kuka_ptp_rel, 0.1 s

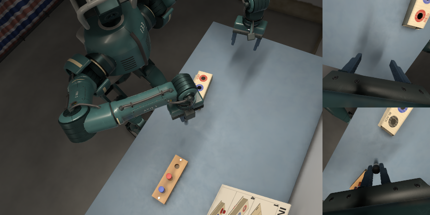R joints 127 31 -112 96 121 -86 91, 448 -126 161, 0 0 -100, 54 84 0, 19. L joints 125 53 -114 96 -69 92 -39, 464 289 142, 0 -1 -100, -98 -20 0, 81. Torso joints 244. Base. Camera 638 -380 907, -35 28 -89, 80 59 -12

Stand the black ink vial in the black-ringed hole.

R: PTP_REL {A1 -0.35, A2 -2.89, A3 1.02, A4 0.11, A5 0.51, A6 0.93, A7 2.91}
R: GRIP(12.5)
L: PTP_REL {A1 -0.15, A2 0.08, A3 -0.08, A4 0.18, A5 -0.14, A6 -0.23, A7 0.07}
SET_torso({t1 2.0})
